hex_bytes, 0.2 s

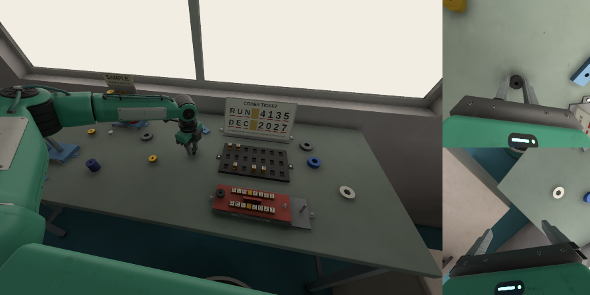R 602 331 196, 0 100 -1, -70 1 71, 110. L -122 538 506, 0 100 1, 50 -1 86, 29. Base. Camera 561, 0 72 70, 100 0 0

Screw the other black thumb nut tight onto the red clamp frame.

8008008008008008000007FE7FE7F7800800800C77800800800
